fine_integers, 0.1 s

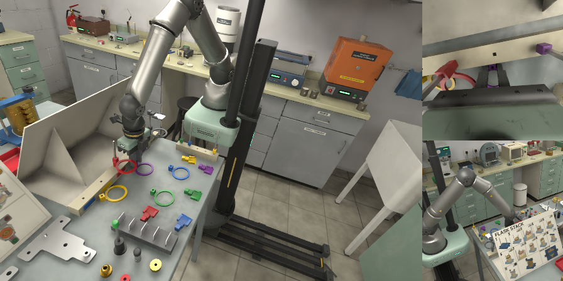R 189 475 23, 0 1 -100, -10 -99 -1, 18. Base. Camera -189 986 591, 18 -79 -58, -94 -32 14
18914,47509,2308,-31325,1581,-2,1838,0,0,0

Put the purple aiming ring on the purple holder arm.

18972,47427,2308,-31317,1584,-4,38,-22,-4,0
